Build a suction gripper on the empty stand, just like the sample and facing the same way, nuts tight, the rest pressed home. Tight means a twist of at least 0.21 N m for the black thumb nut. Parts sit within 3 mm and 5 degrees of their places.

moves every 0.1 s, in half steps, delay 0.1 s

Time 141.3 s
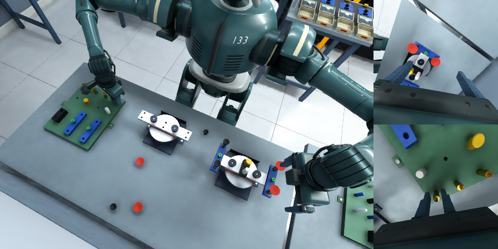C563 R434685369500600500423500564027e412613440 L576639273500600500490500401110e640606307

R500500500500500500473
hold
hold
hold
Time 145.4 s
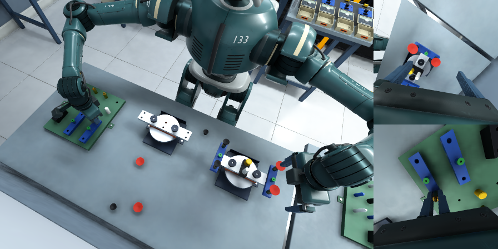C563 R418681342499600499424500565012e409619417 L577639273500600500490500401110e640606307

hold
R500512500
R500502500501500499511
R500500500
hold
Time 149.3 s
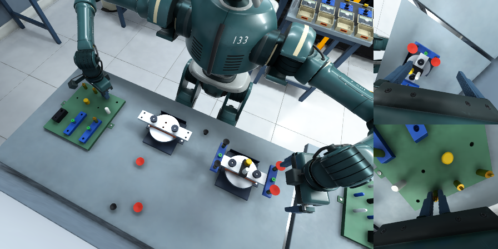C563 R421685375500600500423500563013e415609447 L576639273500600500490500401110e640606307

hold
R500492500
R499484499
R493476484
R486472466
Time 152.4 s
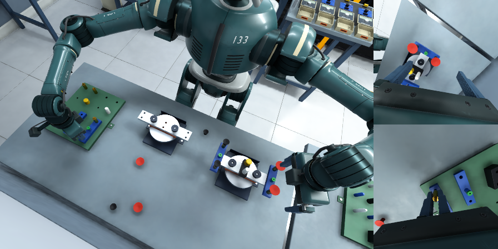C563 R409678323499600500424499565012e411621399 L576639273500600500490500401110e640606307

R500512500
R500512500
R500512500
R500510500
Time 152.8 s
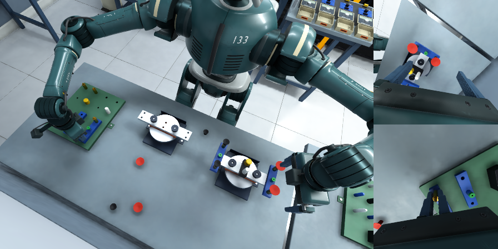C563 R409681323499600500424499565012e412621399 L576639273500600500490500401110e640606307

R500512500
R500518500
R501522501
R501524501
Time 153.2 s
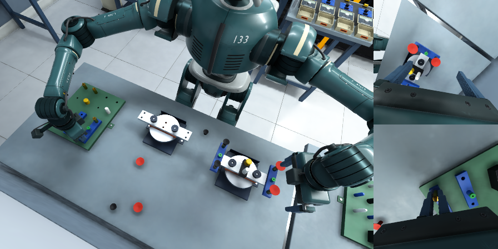C563 R409681323499600500424499565012e412622399 L577639273500600500490500401110e640606307

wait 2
R501512501
R501502501501500499511
R501500501
hold
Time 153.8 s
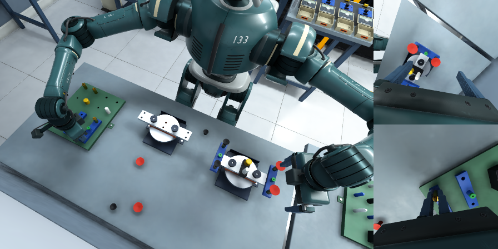C563 R409681323499600500424499565018e412622399 L576639273500600500490500401110e640606307

hold
hold
hold
R500482500
R500462503
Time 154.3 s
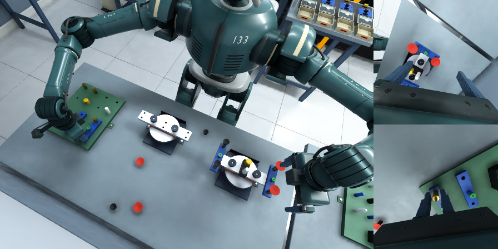C563 R409681323499600500424499565023e412622399 L576639273500600500490500401110e640606307

R500446517
R499442538500498500504
R498462568
R498490591
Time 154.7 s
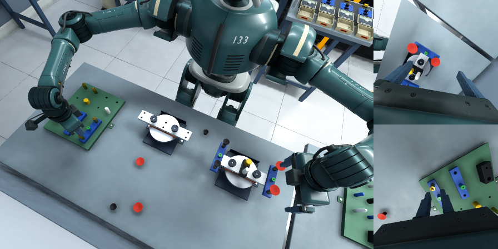C563 R409671327499600500424499564027e410618403 L576639273500600500490500401110e640606307

R498506599
R498510599
R498512599
R499512600
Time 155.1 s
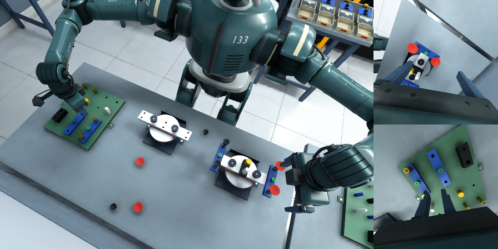C563 R409670348499600500423499564027e409615424 L576639273500600500490500401110e640606307

R499512600500498497500
R498512596
R498512585
R499514569
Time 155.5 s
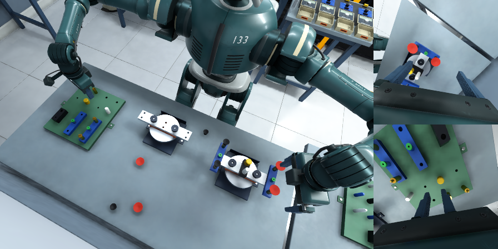C563 R409673370500600499423500564027e414609445 L576639273500600500490500401110e640606307

R499518544
R500518520e506502514
R500512506
R499504501
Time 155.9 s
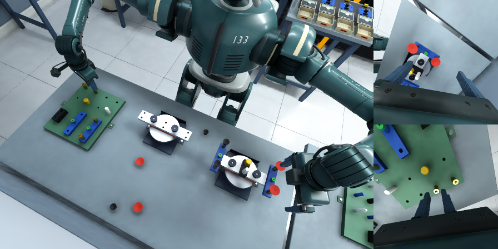C563 R409677380500600499423500564027e419606454 L576639273500600500490500401110e640606307

hold
hold
hold
R500512500
R500524500
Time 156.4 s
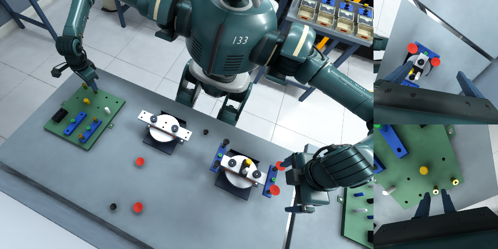C563 R408677380500600499423500564027e418606454 L576639273500600500490500401110e640606307

R499530499
R499528499
R500522500
R500514500
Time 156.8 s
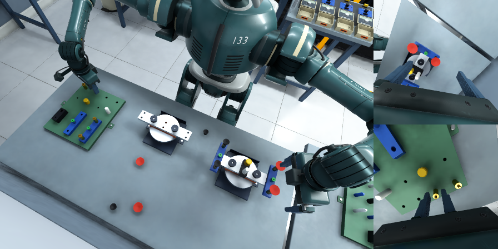C563 R408684380500600500423500564027e418607452 L576639273500600500490500401110e640606307

R500506500
R500502500
hold
R500500500503500500473
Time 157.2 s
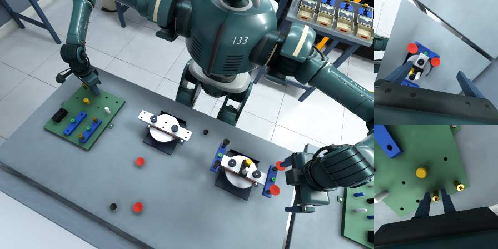C563 R408685380500600499423500564027e418607452 L576639273500600500490500401110e640606307

hold
R500500500500500500500
hold
hold
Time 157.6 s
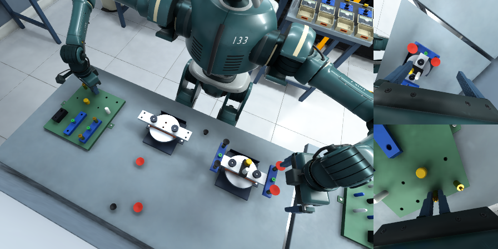C563 R408685380500600500423500564013e417607452 L576639273500600500490500401110e640606307

hold
R500492500
R499480499
R499462493
R497450483
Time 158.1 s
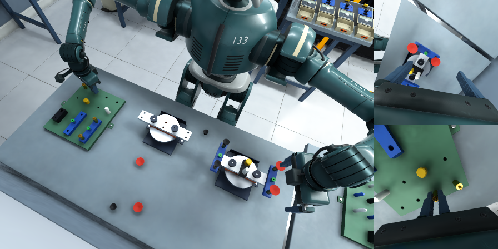C563 R408683380500600500423500564012e418607452 L576639273500600500490500401110e640606307

R490452453
R481462425500502500500
R478480408
R478494405501502501500
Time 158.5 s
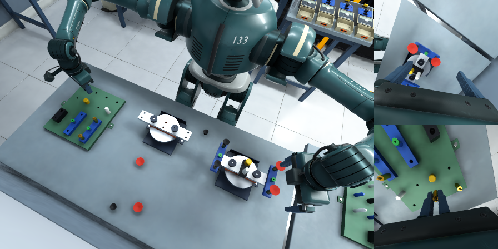C563 R406673371500600500423500564012e414609445 L576639273500600500490500401110e640606307

R481502417
R484506434e488512435
R490512459
R496516479
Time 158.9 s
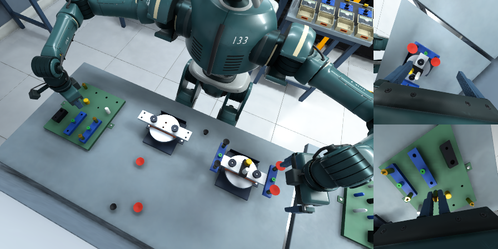C563 R401673352500600501424499565012e409615426 L576639273500600500490500401110e640606307

R499518493
R499516499
R500510500
hold
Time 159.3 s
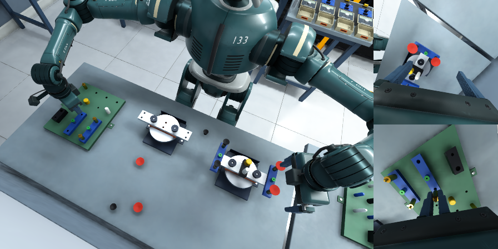C563 R401676350500600501424499565012e409616425 L576639273500600500490500401110e640606307

hold
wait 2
R500502500
R501506501
R503510500
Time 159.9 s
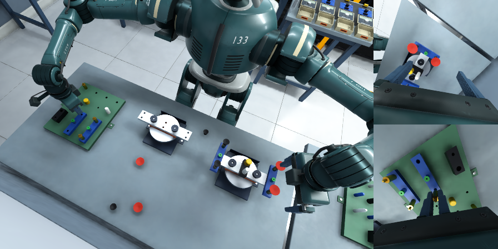C563 R401677350500600501424499565012e409616424 L576639273500600500490500401110e640606307

R500512500
R500512500
R500510500
R500510500
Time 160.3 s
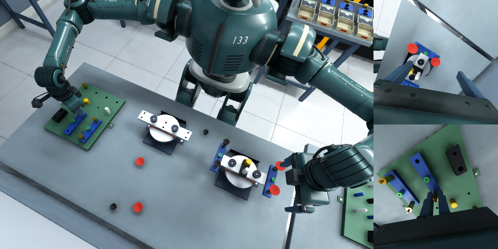C563 R401680350499600501424499565012e409617424 L576639273500600500490500401110e640606307

R500512500
R500510500
R500510500
R500516500
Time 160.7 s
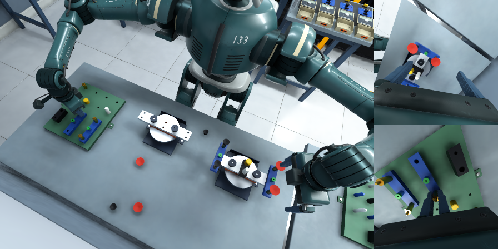C563 R401681350499600501424499565012e409617424 L576639273500600500490500401110e640606307

R500520500
R500522500
hold
hold
R501510501
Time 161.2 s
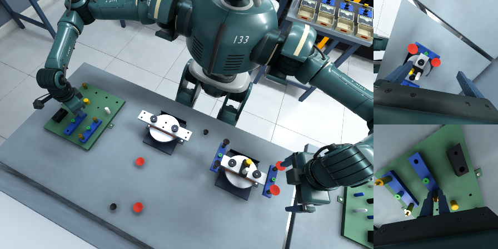C563 R401681350499600500424499565012e409617424 L577639273500600500490500401110e640606307

R501502501501500499511
R501500501
hold
R500498500
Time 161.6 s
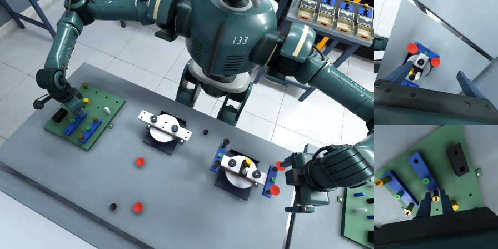C563 R401681350500600501424499565023e409617424 L576639273500600500490500401110e640606307

hold
hold
R500480500
R500460503
R497446520
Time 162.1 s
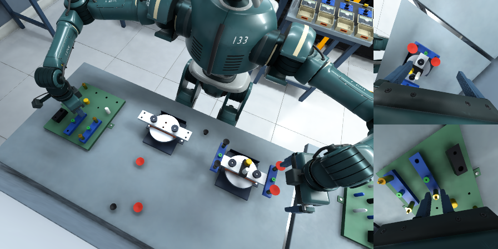C563 R401678350500600501424499565023e409617424 L576639273500600500490500401110e640606307

R493446541499500499504
R489470571499498499500
R487498593
R485512601
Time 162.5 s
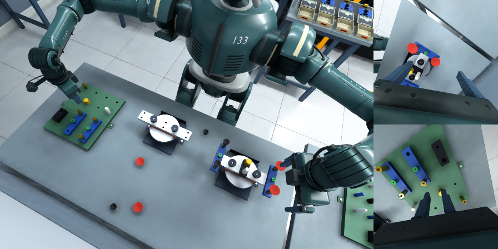C563 R399670362500600500423500564027e411613434 L576639273500600500490500401110e640606307

R485516598
R488518586
R491518569500498500500
R493520544
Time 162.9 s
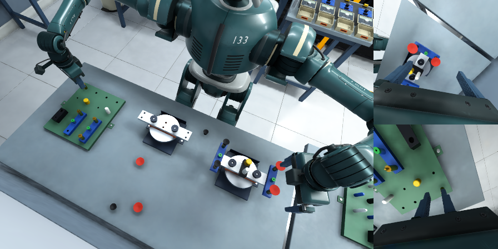C563 R397674382500600500423500564027e417607452 L576639273500600500490500401110e640606307

R496520521500500500500
R499514507
hold
hold
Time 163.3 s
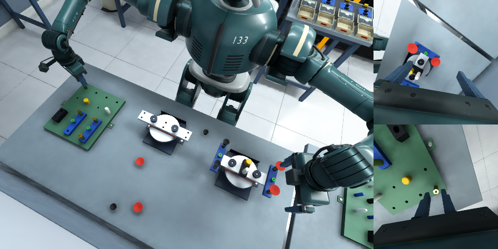C563 R396677386500600500423500564027e420605456 L576639273500600500490500401110e640606307

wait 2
R500510500
R499524501
R497530500
R499530499
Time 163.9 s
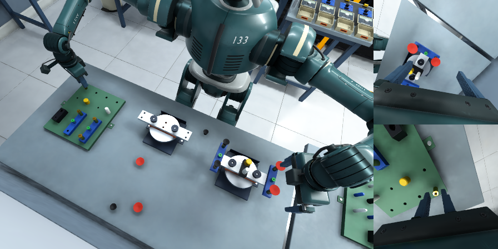C563 R396680386500600500423500564027e419605455 L576639273500600500490500401110e640606307

R501522499
R500514500
R500508500
hold
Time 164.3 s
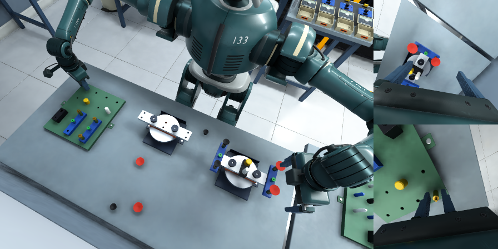C563 R396685386500600500423500564027e419606454 L576639273500600500490500401110e640606307

hold
R500500500500500500473
hold
hold
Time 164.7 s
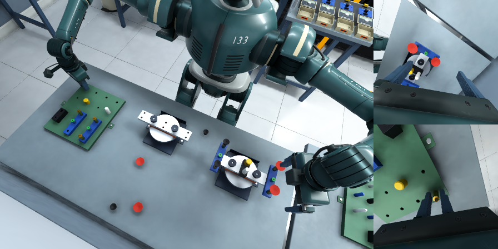C563 R396685386500600500423500564017e419606454 L576639273500600500490500401110e640606307

hold
hold
hold
R500490500
R500482497
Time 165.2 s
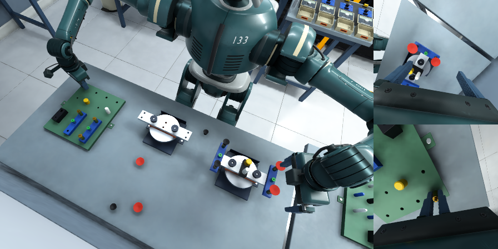C563 R396685386500600500423500564012e419606454 L576639273500600500490500401110e640606307

R500472483
R498468462
R495470434500502500500
R494476412
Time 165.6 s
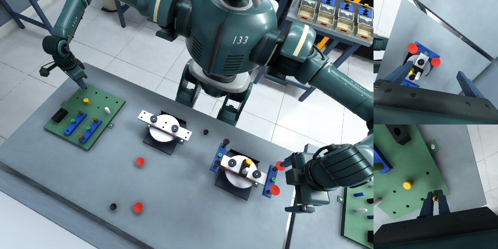C563 R395679382500600500423500564012e418606452 L576639273500600500490500401110e640606307

R494480401
R494480398501500501500e471526407
R495480400e478516403
R495480400
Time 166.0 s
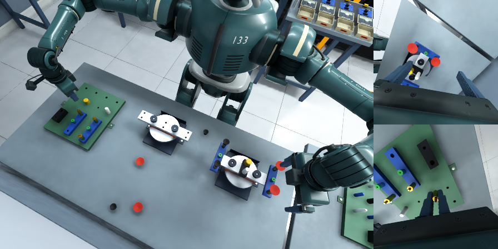C563 R394674361500600501423500564012e411613435 L576639273500600500490500401110e640606307

R495484402
R494486407
R495498419500502500500
R497512438
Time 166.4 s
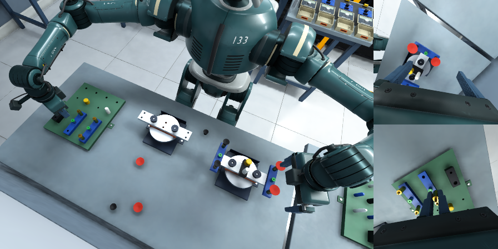C563 R393670340500600501423499564012e409616413 L576639273500600500490500401110e640606307

R497522463
R498524487
R500522500
R500518500
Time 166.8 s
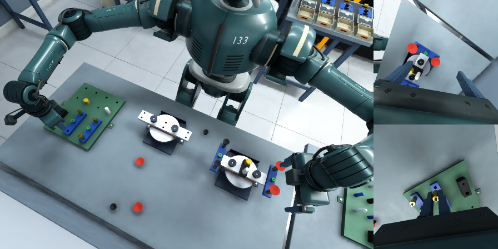C563 R392675331500600501424499565012e410618404 L576639273500600500490500401110e640606307

hold
R500502500
hold
hold
hold
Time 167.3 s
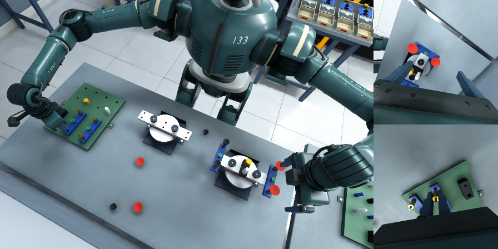C563 R392677331500600501424499565012e410619404 L576639273500600500490500401110e640606307

R500502500
R500508500499500501500
R500510500497500500500
R500510500
R500510500
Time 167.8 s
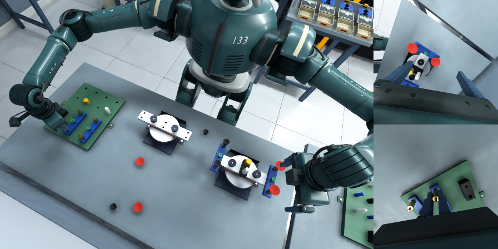C563 R392678331500600500424500565012e410619404 L576639273500600500490500401110e640606307

R500512500
R500512500
R500512500
R500510500
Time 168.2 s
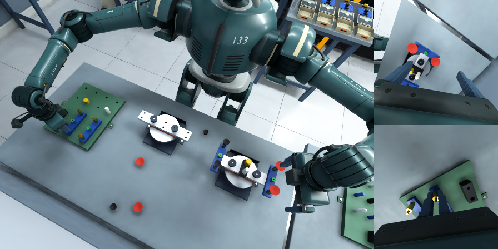C563 R392681331500600500424500565012e410620404 L576639273500600500490500401110e640606307

R500512500
R500516500
R500520500
R500524500
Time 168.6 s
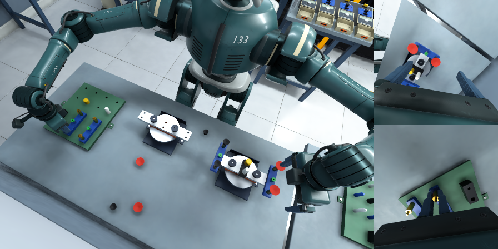C563 R392681331500600499424500565012e410620404 L577639273500600500490500401110e640606307

hold
hold
R500512500
R501502501501498501511
R501500501
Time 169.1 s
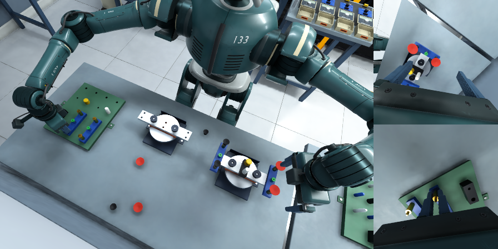C563 R392681331500600499424500565012e410620404 L577639273500600500490500401110e640606307

R500500500500500500500
hold
hold
hold
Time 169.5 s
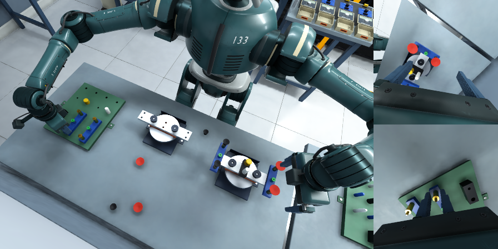C563 R392681331500600500424500565023e410620404 L576639273500600500490500401110e640606307

R500482500
R503466503
R517454511
R534454525500500500505
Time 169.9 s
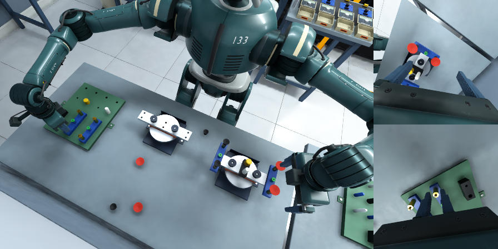C563 R393676331500600500424500565023e410619405 L576639273500600500490500401110e640606307

R554468539
R570486549
R578496555
R578498555
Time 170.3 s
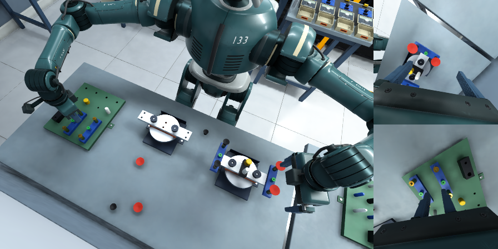C563 R408670342499600499424500565028e409616418 L576639273500600500490500401110e640606307

R578498555501498499500
R575504552
R561516543
R544524532
